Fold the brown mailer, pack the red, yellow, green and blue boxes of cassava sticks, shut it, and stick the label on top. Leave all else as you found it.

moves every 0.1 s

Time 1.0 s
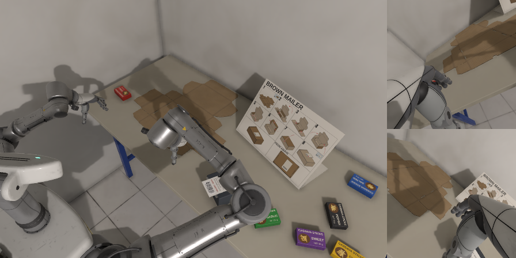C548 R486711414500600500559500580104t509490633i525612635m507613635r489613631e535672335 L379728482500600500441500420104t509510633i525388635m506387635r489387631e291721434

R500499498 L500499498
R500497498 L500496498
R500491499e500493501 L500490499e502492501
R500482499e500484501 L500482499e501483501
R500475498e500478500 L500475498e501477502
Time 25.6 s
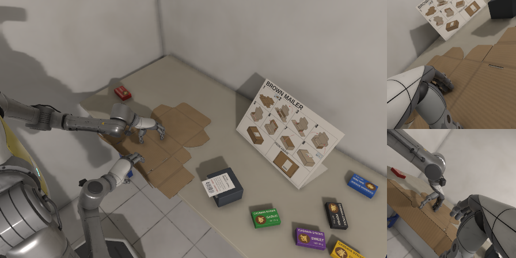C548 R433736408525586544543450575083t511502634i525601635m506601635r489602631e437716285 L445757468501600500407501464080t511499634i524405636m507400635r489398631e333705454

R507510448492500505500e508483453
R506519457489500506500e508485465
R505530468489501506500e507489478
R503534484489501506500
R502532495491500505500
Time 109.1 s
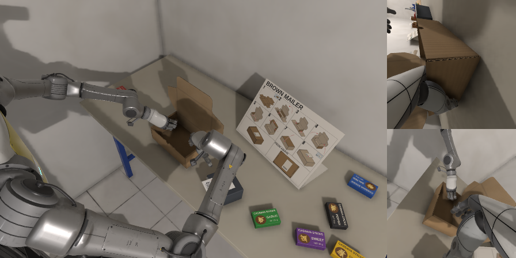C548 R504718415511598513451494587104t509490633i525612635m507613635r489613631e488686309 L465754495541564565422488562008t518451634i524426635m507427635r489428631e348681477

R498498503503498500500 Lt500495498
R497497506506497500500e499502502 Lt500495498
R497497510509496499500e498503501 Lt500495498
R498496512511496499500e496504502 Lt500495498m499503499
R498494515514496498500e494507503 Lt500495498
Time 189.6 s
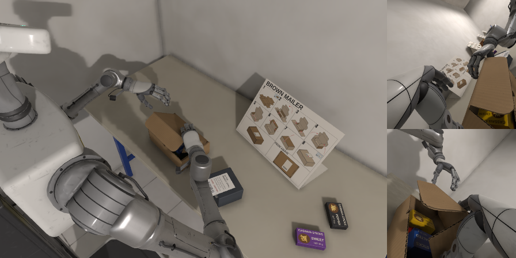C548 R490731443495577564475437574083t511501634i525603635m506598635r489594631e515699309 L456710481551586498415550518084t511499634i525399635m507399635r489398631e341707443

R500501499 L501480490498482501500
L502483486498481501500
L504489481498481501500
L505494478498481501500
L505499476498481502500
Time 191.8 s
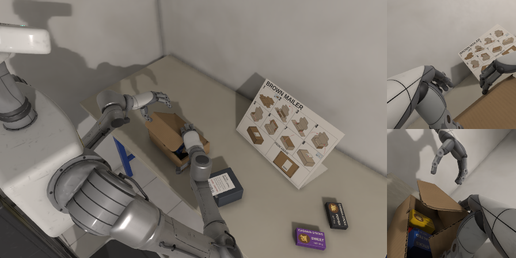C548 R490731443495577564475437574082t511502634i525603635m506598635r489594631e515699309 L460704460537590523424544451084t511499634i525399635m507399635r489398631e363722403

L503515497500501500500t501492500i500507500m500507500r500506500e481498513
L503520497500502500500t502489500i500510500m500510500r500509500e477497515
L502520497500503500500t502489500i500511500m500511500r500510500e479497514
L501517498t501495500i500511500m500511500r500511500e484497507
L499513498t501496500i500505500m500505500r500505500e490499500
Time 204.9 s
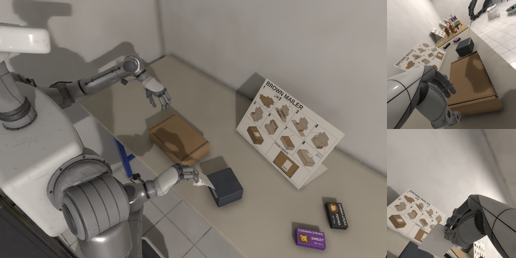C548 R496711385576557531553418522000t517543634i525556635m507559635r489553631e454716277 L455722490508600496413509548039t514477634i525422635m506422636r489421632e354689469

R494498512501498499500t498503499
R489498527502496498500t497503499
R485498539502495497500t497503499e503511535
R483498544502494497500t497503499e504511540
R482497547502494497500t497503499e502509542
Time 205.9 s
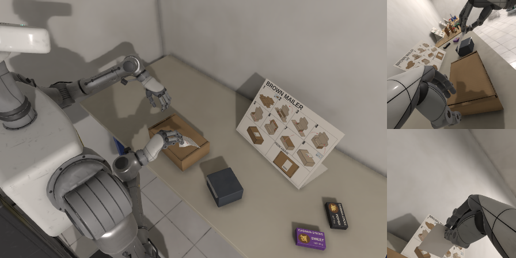C548 R481709426575546547539411524000t517543634i525556635m507559635r489553631e455722313 L455722490508600496413509548039t514477634i525422635m506422636r489421632e354689469

R482497548502493497500t497503499m500498499
R481498547502493497500t497503499
R482503545503493497500t497503499e507494542
R484511541503493498500t497503499e518491541
R491522526502494498500t497503499e521492527
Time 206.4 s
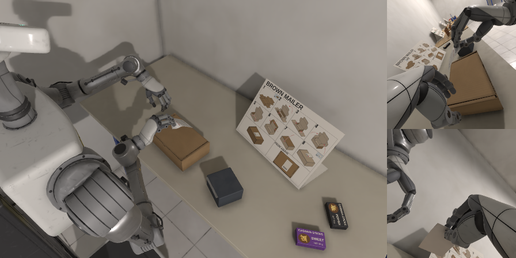C548 R471711453572539558531408524000t517543634i525556635m507559635r489553631e458720335 L455722490508600496413509548039t514477634i525422635m506422636r489421632e354689469

R497530511501495498500t497503499
R501527501t497503499
R503519500500498500500t497503499
R504514501t497503499
R503514502t497503499 L502500498
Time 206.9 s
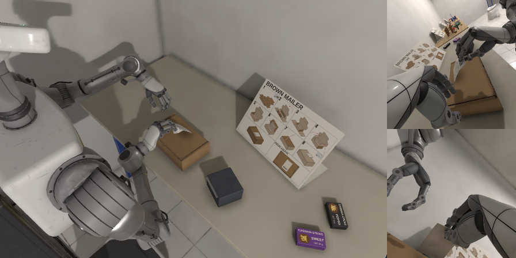C548 R472723456570537561528407524000t517543634i525556635m507559635r489553631e463718338 L455722490508600496413509548039t514477634i525422635m506422636r489421632e354689469

R500512499498500502500t497503499 L511502491501501502500
R497511496497500503500t497503499 L522503482503503504500
R496511494497500504500t497503499 L530504475504505506500
R496511493497500505500t497503499 L533504473505505506500
R496511494496500505500t497503499 L534505472505505506500
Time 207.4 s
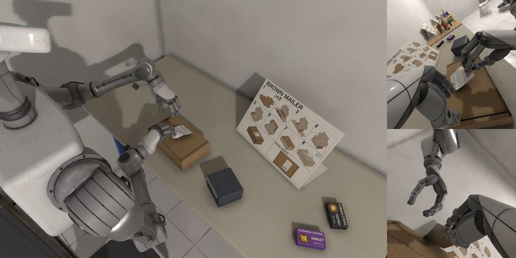C548 R470729454568544559534410529000t517543634i525556635m507559635r489553631e460719337 L467725481499600501416499554039t514477634i525422635m506422636r489421632e365690470

R496511496496500504500t497503499e500500500 L534507473504506506500
R496509497497500503500t497503499e504499503 L529513476504506506500
R498507497498500503500t497503499e505499503 L523519481504505505500
R499504497t497503499 L514521488504504504500
Rt497503499 L506520494503503503500
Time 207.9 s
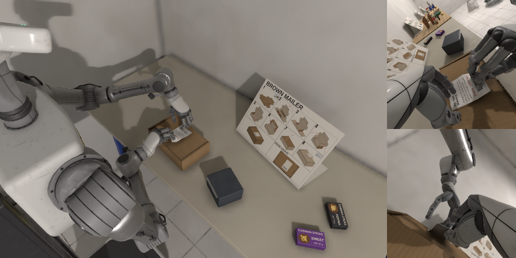C548 R469734453565550557538413533000t517543634i525556635m507559635r489553631e461719337 L479734472489599508422487561039t514477634i525422635m506422636r489421632e382691468

Rt497503499 L500516497502502502500
Rt497503499 L499512497
Rt497504499i499498500 L499507499501501501500m500499500
Rt497504499m500500501 L498507500i500498501
Rt497504499r500499500 Li500497501m501496501
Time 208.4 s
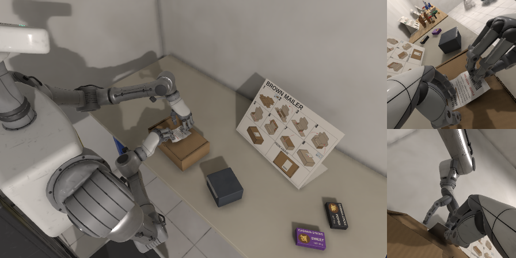C548 R468734453565550557538413533000t517543634i525557636m507558634r489553631e461719337 L480737471489599510423485562037t514477634i525424634m506424634r489421632e383691467

Rt498504499 Li500496501
Rt498503499 Lm501495502
Rt499501500i500499500r500501500 Li500495502
Rt500499500i500501500 Li500495502m500495502
Rm500501500r500502500 Li500494502m500494502
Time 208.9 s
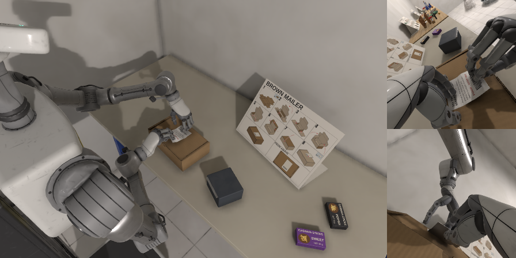C548 R468734453565550557538413533000t517543634i525557636m507558635r489553631e461719337 L479737471489599509423486563038t514477634i525424635m507423635r489421632e383691467

Rt500499500i500502500m500502500r500502500 L498507500
Rt500498500r500502500 Li500493502
Rt499496500i500504500m500504500r500503500 Lm500494502
Rt499492500i500508500m500507500r500508500 Li500492501
Rt499491500r500512500
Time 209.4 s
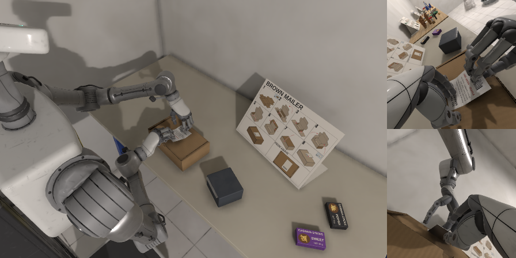C548 R468734453565550557538413533011t516537634i525563636m507564635r489559631e461719337 L479736471489599509423486563039t514477634i525423635m506422635r489421632e383691467

Rt499492499
Rt499494499 Li500492501
Ri500501499 Li500491501
Lm500494502
hold
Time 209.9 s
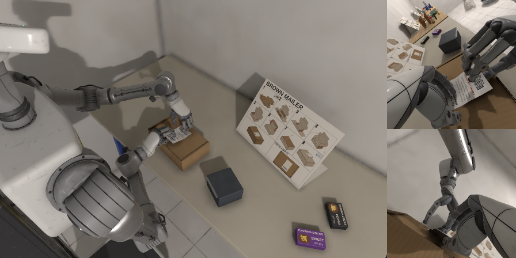C548 R469734453565550557538413533021t515530633i525567635m507567635r489567631e461719337 L479737471489599509423486563039t514477634i525423635m506422635r489421632e383691467

Rt500501500 Li500490501
R498499498t500502501
R498499497
R497498497t500503501
R497498497
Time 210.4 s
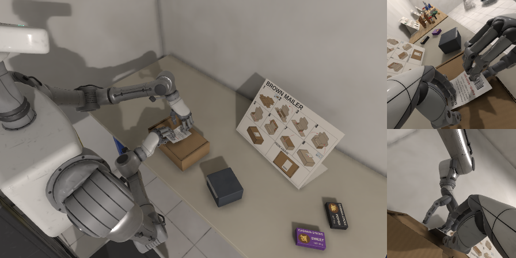C548 R468734453565550557538413533019t515531635i525567635m507567635r489567631e461719337 L479737471489599509423486563039t514477634i525423635m506421635r489421632e383691467

R497498496t500503500 Li500490502
R496498496 Li500489502m501495503
R496498496
R495497495t500502499 Li501489501
R495497495 Lm500494503
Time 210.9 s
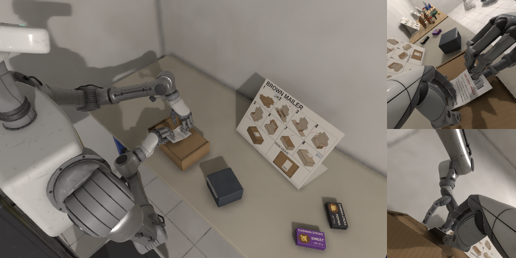C548 R467734452565550557538413533017t516534635i525567635m507567635r489567631e460719336 L479736472489599509423486563039t514477634i525422635m507422635r489421632e383691467

R494497495 Li501488501
R494496494t500501498
R493496494
R494496494 Li500490501m499494502
R495497495 Lm499494502
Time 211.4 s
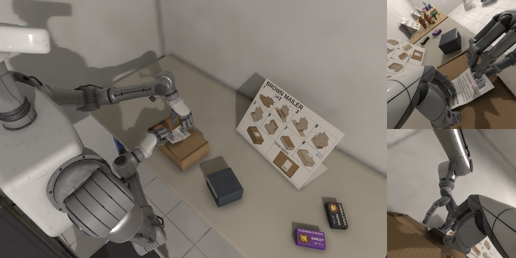C548 R466733451565550557538413533018t516533634i525567635m507567635r489567631e460720335 L479736471490599509423486563041t514477634i525419636m507421636r489421632e383691467

R495497496 Li499493501
Rt500501500
Rt500500501 Li500494501
Li500495501
Li500496501
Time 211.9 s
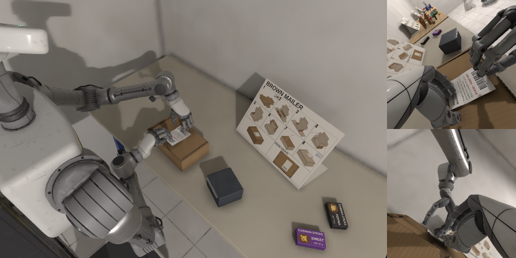C548 R465732450565550557538413533016t516534634i525567635m507567635r489567631e459720334 L479736471490599509423486563041t514477634i525419636m506421636r489421632e383691467

Lm500495501
Li500497501
R502500500
Li500497500
Li500497500
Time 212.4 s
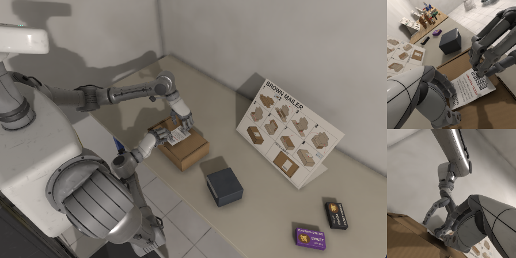C548 R465733450565550557538413533016t516534634i525567635m507567635r489567631e459720334 L480736471490599509423486563041t514477634i525419636m506420635r489421632e383691467

Li500498500
hold
R497499496499500500500 Li500499501
R490499490498500501500 Lm501496502
R483499484498500503500
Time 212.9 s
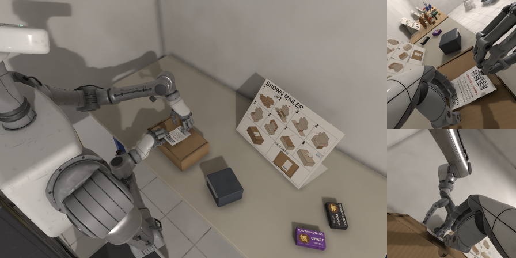C548 R462732447565552556539414534016t516534634i525567635m507567635r489567631e458720333 L480736471490599509423486563041t514477634i525420635m506421635r489421632e383691467

R478499480497500504500 Li500500501
R478505482497500504500 Lm500496501
R482517488497500504500
R489527496496500504500e495500502
R494532501496500504500e506498512 Li500501500
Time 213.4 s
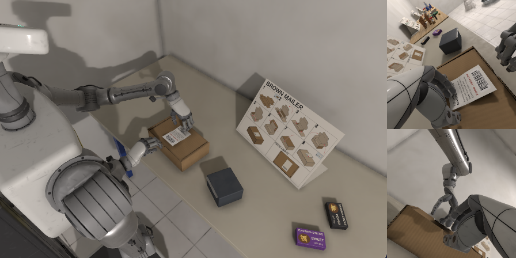C548 R454739441561559553544419539016t516534634i525567635m507567635r489567631e452721327 L480736471490599509423486563041t514477634i525420636m506421636r489421632e384691467

R501530506496500504500e513497518 L495508499
R507523510497500504500e515496519 L492508496m500497501
R508514509497500503500e512496515 L488507493
L484507489i500501500
L482506487
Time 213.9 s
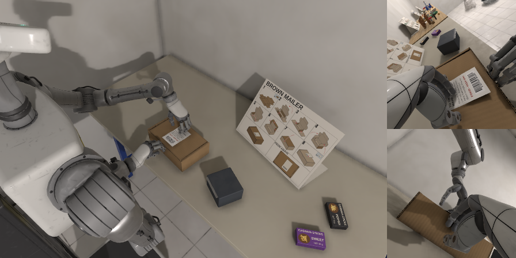C548 R455749445558564550548423542016t516534634i525567635m507566635r489567631e457720335 L476737468490599510423486562040t514477634i524423635m506421635r489421632e380692467

R500500500 L482505486i501499501m501498502
L483504486
L483504486
L483503486i501498500e487508493
Rm500502501 L484503486m501497501e488508493
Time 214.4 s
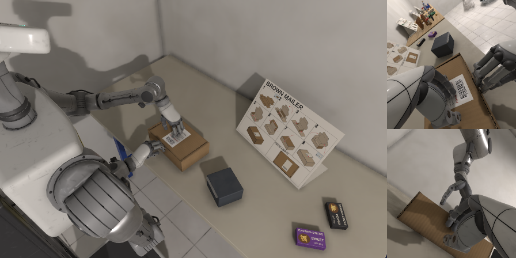C548 R455749445558564550548423542016t516534634i525567635m506566635r489567631e457720335 L468737462489599510423485562039t514477634i525422636m506421636r489421632e372695464

L485503486i501497500
L487502488
L490501491
Li500499500
hold
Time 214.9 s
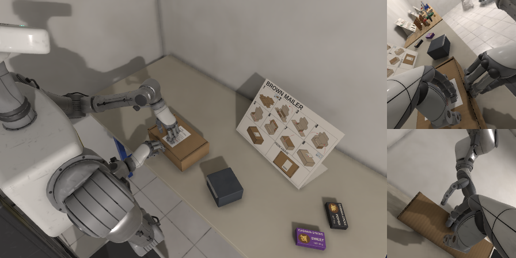C548 R455749445558564550548423542016t516534634i525567635m506566635r489567631e457720335 L464737458489599510423485562041t514477634i525420636m507420636r489421632e367697463

hold
R495492487t499496500i500504500m501507500r500504500 L499485499t500503500i500497500m500495500r500496500
R490484475t499493500i500507500m501511500r500508500 L497469500500499500500t499506500i499492500m500490500r500493500
R499477466t498490500i500510500m500511500r500511500 L492458505499496498500t498510500i499491500m500491500r500490500
R513474464t498489500i500511500m500510500r500511500 L485459511497492496500t498511500i500490500m500491500r500489500
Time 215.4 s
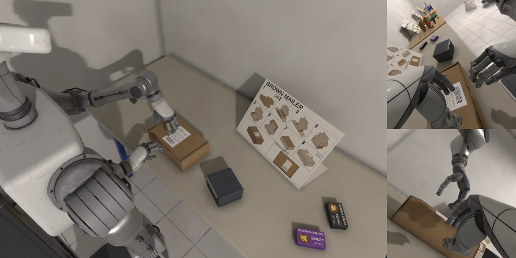C548 R454742435557565550549424543034t515527634i525575635m507578635r489576631e458721327 L462724460490599509421487559057t513484634i525412636m507411636r489413632e366694466

R525474464t498489500i500511500m499509500r500511500 L474469521496490494500t498511500i500491500m500492500r500489500
R530475466t498488500i500511501m500510500r500511500e530497467 L466481529496489494500t498511499i500490499m499491499r500489500e458494499
R532476467t498488500i500511501m500510500r500511500e531495469 L461489534496489494500t498511499i500490499m499490499r500489500e454495495
R533476468t498489500i500511500m500511500r500511500e530493468 L460492535496490494500t498511500i500489500m500489500r500489499e454494493
R532476468t498489500i500511500m500511500r500511500e527492468 L460493533497490494500t498511500i500490501m500489500r500489499
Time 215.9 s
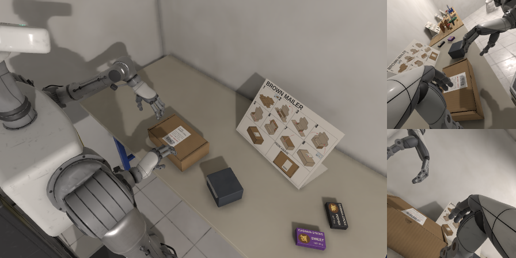C548 R470730418557565550549424543068t512509634i525593636m507593635r489593631e472720309 L444716476501600500410501544090t510502634i525395635m506396635r489395631e345691465

R531476468t498489500i500511500m500511500r500511500e526491470 L462493531497490495500t498510499i500493501m500490500r500490500
R528479471t498489500i500511500m500511500r500511500e523490473 L467494527497491495500i500494499
R523483476t498489500i500511500m500511500r500511500e519491478 L472495523498493496500r500497500
R514489486t498490499m500511500r500510500 L483496514499496498500
Ri500506499r500507500 L494499505500498500500i500497499
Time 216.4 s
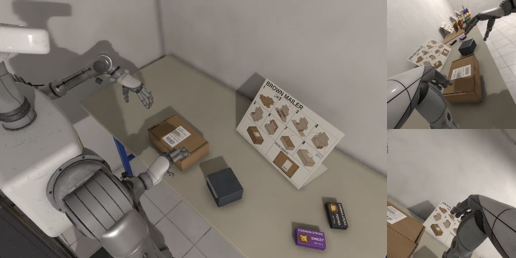C548 R480721407557565550548424543102t509492634i525610636m507611636r489611632e483715296 L431713487509600497406509533104t509510633i525391636m506388635r488387631e329688461

hold
hold
hold
hold
R499500497 L500498497
R499500497
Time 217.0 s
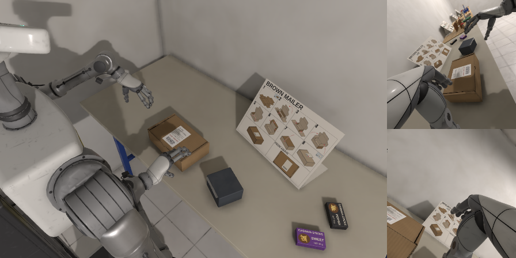C548 R480721407558564550548423543104t509490633i525610636m507613636r489613632e483716296 L431714487508600497406509532104t509510633i525390636m506388635r488387631e329688461

hold
R500499498 L500499498
hold
hold
hold
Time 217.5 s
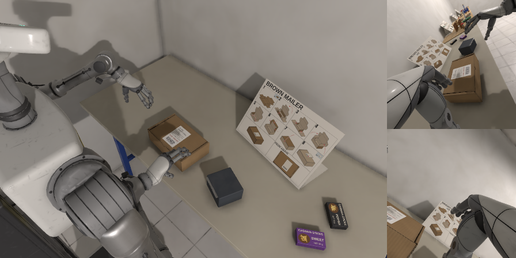C548 R480721407558564550548423543104t509490633i525610636m507613636r489613632e483715295 L431714487508600497406509532104t509510633i525390636m506388635r488387631e329688461

hold
hold
hold
hold
hold
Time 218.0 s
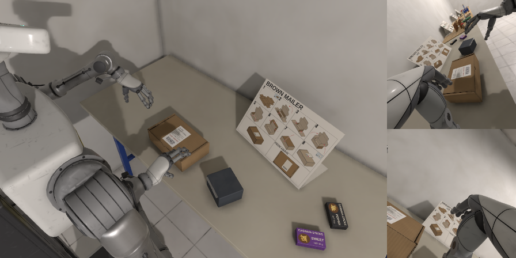C548 R480721407558564550548423543104t509490633i525610636m507613636r489613632e483715295 L431714487508600497406509532104t509510633i525390636m506388635r488387631e329688461

done
